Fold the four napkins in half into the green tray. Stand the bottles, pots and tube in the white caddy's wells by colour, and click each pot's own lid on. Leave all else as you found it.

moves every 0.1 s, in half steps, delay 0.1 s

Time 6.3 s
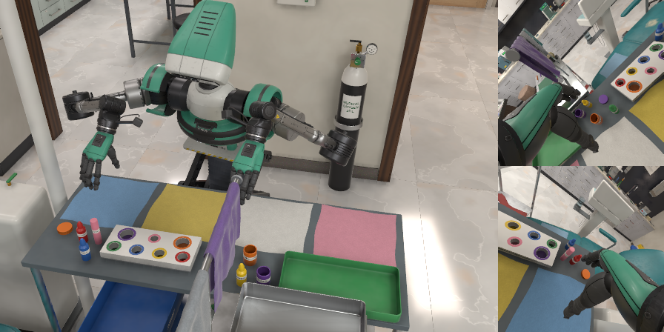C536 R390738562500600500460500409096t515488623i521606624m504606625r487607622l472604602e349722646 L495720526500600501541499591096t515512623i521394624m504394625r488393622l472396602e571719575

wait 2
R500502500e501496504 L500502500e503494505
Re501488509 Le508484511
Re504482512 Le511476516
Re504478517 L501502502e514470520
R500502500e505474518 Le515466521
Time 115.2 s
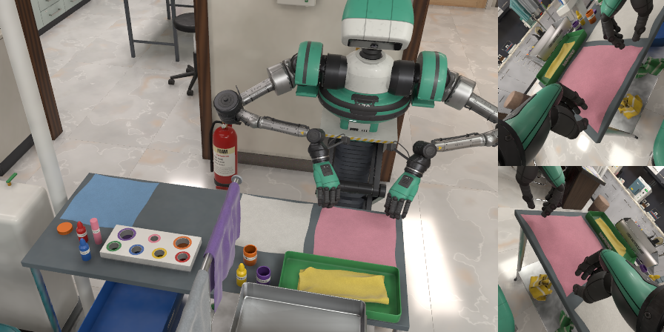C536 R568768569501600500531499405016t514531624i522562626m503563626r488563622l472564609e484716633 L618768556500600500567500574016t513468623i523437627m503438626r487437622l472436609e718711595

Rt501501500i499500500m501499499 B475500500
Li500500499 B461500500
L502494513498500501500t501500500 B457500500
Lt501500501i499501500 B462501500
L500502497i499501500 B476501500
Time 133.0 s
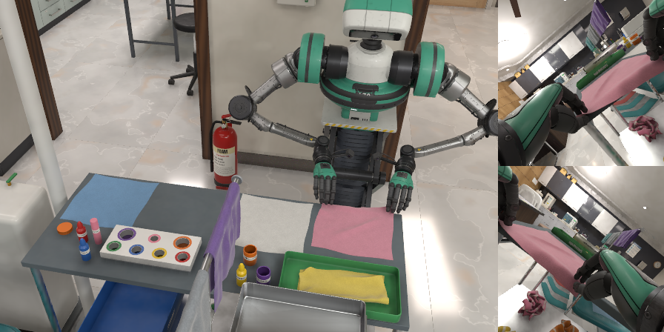C536 R571777579498579439498438421004t515535624i521554626m504554626r487553622l472555609e496734664 L621777569477579443529562573004t515463625i521444626m504444625r487447622l472445609e720728627

Rt500504500i500494498m500494499l501495500 Lt500493500i500509498m500505500
Rt500505500i500496499m500493499 Lt500492499i500505499m500505500r500503499
Rt500506500m500497498l500498500 Lt500495498m500506499
Rt500507500 Lt501489496i499507497m500503498l500501500
Rt500507499 Lt501483494i499512496m500504497
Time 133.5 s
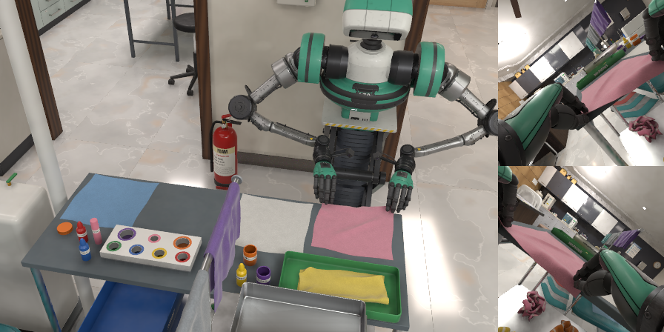C536 R571776579498579438498438421000t515540625i522550626m504552627r487547622l473549609e496734664 L621776569477579443529562573000t515463626i522446627m504448627r487453621l473451609e720728628

Rt501506498m501495498 Lt502476491i498515494m500506496
Rt502512495i499493497m501493497
Rt502517493i498489496m501491497
Rt502518492i498488495m500491496
Rt503516493
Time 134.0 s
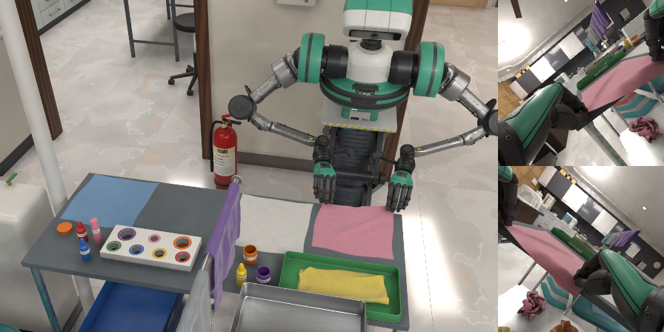C536 R571776579498579438498438421000t514545624i522551626m504552627r487547622l472549609e496734664 L620776569476578443529562573000t515460625i521445627m504449625r487453621l473451609e720728628

Lt502479492
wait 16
Rt503512495i498491496m501494496r500501500l500501500
R501502502t502505498i499495498m501497497r500503500l500503500
R503502505t502493501i500505500m501506500r500510500l500508500
R509504506t502496501i500502500m501502500r500505500l499505500
R515504504t501492500i499508500m501507499r500508500l500509500e508510490
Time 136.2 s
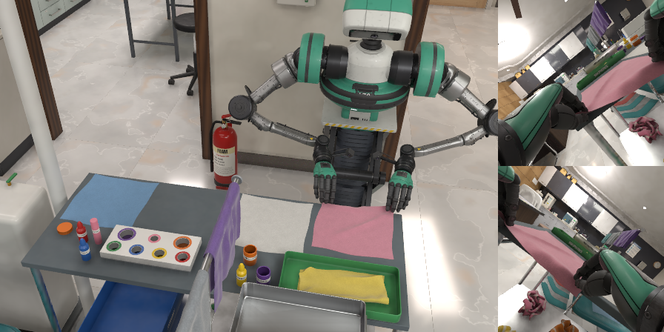C536 R571777580498579439498439421000t514542624i522553626m503554626r487554622l472554609e496734664 L620776569476578443529562573000t515459625i521445627m504449625r487453621l473451609e720728628

R523506501t500497500i499502500m500502499r500502500l500503500e510512486
R528506498500490500500t500493500i499506500m500507500r500507500l500507500
R528506495500480500500t500497500i500502499m500502500r500502500l500503500
R527506493500482500500t500492500i500507500m500507500r500507500l500507500
R529504489t500498500i500503500m500503501r500502500l501502500
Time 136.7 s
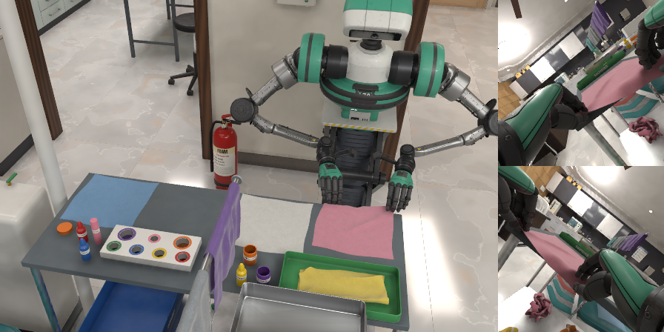C536 R578778580503579438505438422010t515534624i521559625m504559624r487560622l472563609e498735662 L620776569476578443529562573000t515459625i521445627m504449625r487453621l473451609e720728628

R528504488t500493500i500507500m500510501r500508500l500506500
R522504487t500491500i500509500m501515502r500510500l500509500
R513502491m501514501r500508500
Rm500504500
Rm499498500
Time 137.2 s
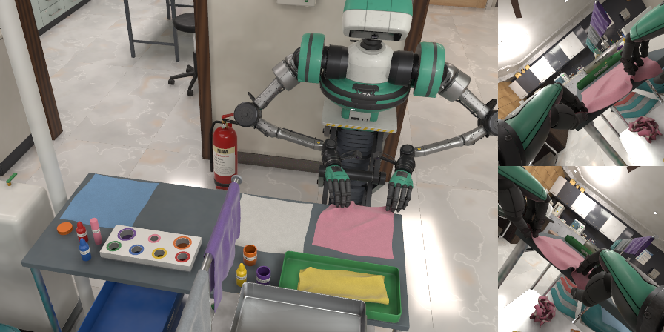C536 R583779578505579439506438421033t515524624i521570625m505574626r487571622l472573609e501738659 L621776569476578443529562573000t515458625i521446627m504449625r487453621l473451609e720728628

hold
Rm500498500
hold
Rt500498500i500502500m500502500r500502500l500502500
R500494500500498500500
R500488497500496500500t500497500i500503500m500502500r500502500l500503500
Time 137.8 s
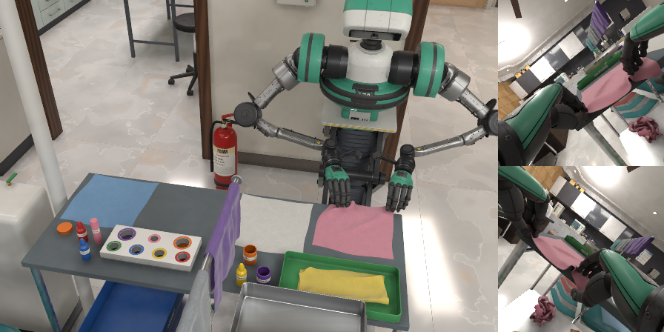C536 R583779578505579439506438422036t515521624i521572625m504573626r487573622l472575609e501738659 L620776569476578443529562573000t515458625i521446627m504449625r487453621l473451609e720728628

R502486496500494500500t501496500i500503500m500503500r500503500l500503500
R505490497500492500500t501497500m500502500
R512494496500488500500t500496500i500504500m500504500r500504500l500504500
R520498493500486500500t500498500i500502500m500502500r500502500l500502500
R526500492500486500500t500496500i500504500m500504500r500504500l500504500
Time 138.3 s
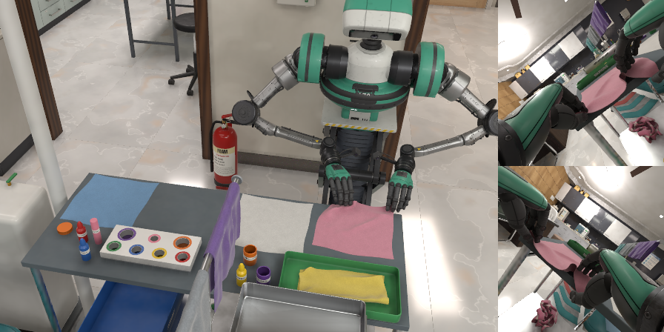C536 R585776577509579439512438422046t515516624i521577625m504577626r487578622l472580609e500736658 L620776569476578443529562573000t515458625i521446627m504449625r487453621l473451609e720728628

R529502489502486499500
R529502485502488499500e507500478
R523500484500490500500t500501500i500499500m500499500r501500500l500499500
R513500484t500501500i500499500r500499500 L502504499
R505500482t500503500i500497500m500497500r500497500
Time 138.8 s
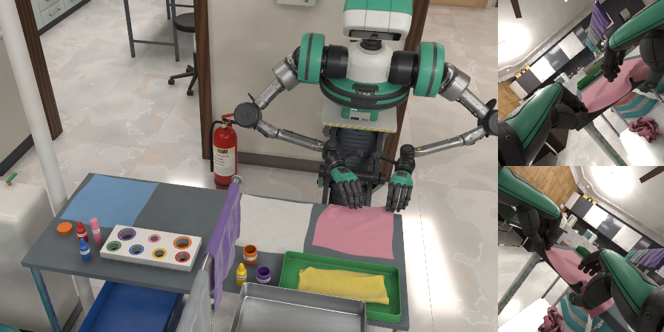C536 R592777574516579441520439424051t515514624i521579625m504580626r488581622l472582610e501737654 L620776569476578443529562573000t515458625i521446627m504449625r487453621l473451609e720728628

R499496484t500504500i500498500m500499500l500498500
R496494488t500509499i500496499m500498499r500495500l500495500
R495492496t500503500i500497500m500496500l500497500
R494492502500504500500t500503500i500497500m500497500r500496500l500496500
R489494505500506500500t500499500i500499500l500499500
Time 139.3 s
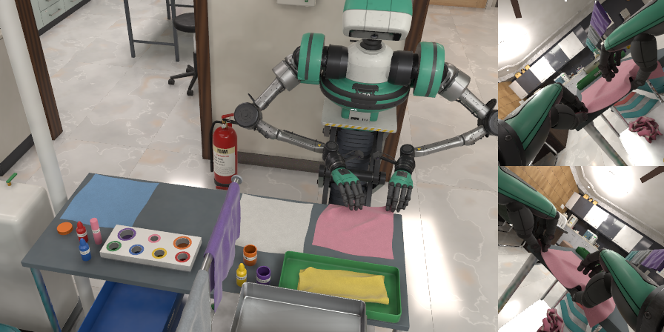C536 R591775571516579441520438424040t515521624i521575625m504575625r487575622l472578610e502736652 L620776569476579443529562573000t515458625i521446627m504449625r487453621l473451609e720728628

R485498506500508500500t500499500i500499500m500499500r500496500l501496500
R479500508500512500500t500504500i500498500m500498500r500495500l501495500
R474502508500514500500t500501500m500498500r500498500l500499500
R473502507500514500500i500499500m500499500r500498500l500497500
R473502507500514500500t500505499i500497499m500497499r500498500l500497500
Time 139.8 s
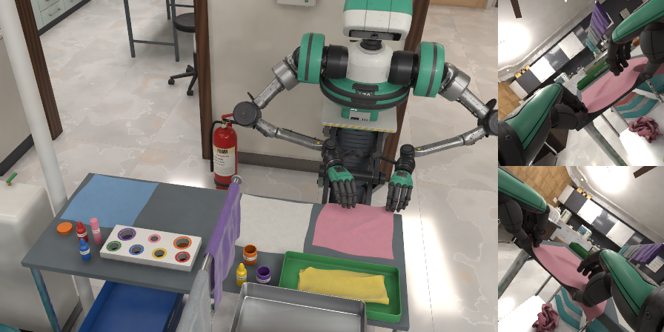C536 R586775573510579439513439422035t515522624i521572625m504573625r487570622l473573610e501736655 L620776569476579443529562573000t515458625i521446627m504449625r487453621l473451609e720728628

R471500508500516500500t500499500i500499500m500499500r500499500l500498500e495498506
R471500508500514500500t500504500i500498500m500498500r500498500l500498500
R472500505500512500500t500499501i500500501r500502500l500501500
R473500504500510500500t500502500r500499500l500498500
R473500507501510502500t500509498i500495499m500497499r500497500l500497500
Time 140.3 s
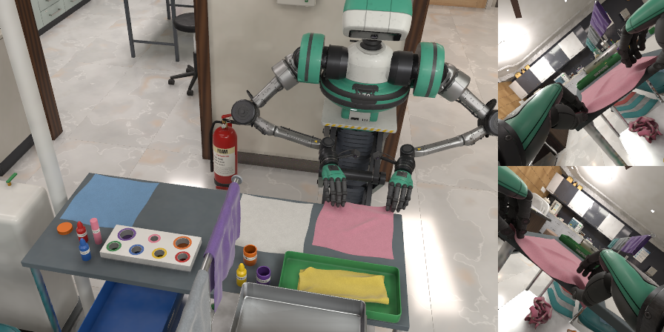C536 R578775575503579439503438421031t515524624i521571625m504570625r487569622l473570610e499736658 L620776569476579443529562573000t515458625i521446627m504449625r487453621l473451609e720728627

R475500506501510502500t500502500i500498500m500499500r500498500l500499500
R479500505500508500500t500505500i500497500m500499500r500498500l500498500
R482502505500506500500t500498501i500501500m500501500r500501500l500501500
R488502504t500496501m500499500r500503500l500503500
R496500501i500501500
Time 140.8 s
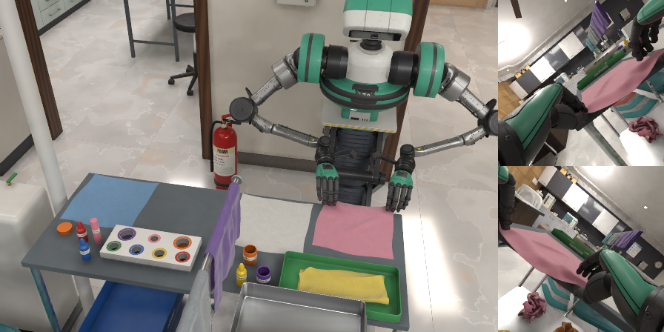C536 R572776576499579439498439421024t515530624i521567625m504569625r487566622l472568610e497735661 L620776569476579443529562573000t515458625i521446627m504449625r487453621l473451609e720728627

hold
Rt500499500
Rt500502500i500498500m500498500r500497500l500497500
R501502502t500504499i500499500m500500501r500495500l500495500
R501502504t500509498i500497499m500499500r500495500
R500502507t500504500i500496500m500496500
R500502507t500501500i500499500m500499499r500498500l500498500
